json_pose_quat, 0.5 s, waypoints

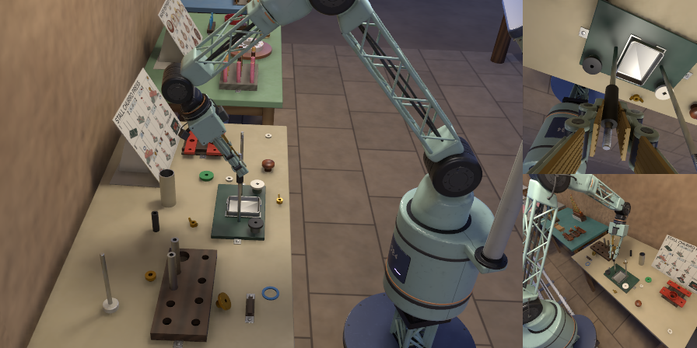R 620 -206 231, -51 1 -86, -1 -100 0, 19. Base. Camera 932 1166 1185, -22 -79 -57, -97 24 4
{"arm": {"position": [0.620, -0.206, 0.231], "rotation": [0.003, -0.964, 0.003, 0.265], "gripper": 0.019}, "base": [0.000, 0.000, 0.000]}

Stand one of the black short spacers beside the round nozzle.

{"arm": {"position": [0.620, -0.206, 0.130], "rotation": [0.002, -0.966, 0.003, 0.259], "gripper": 0.000}}
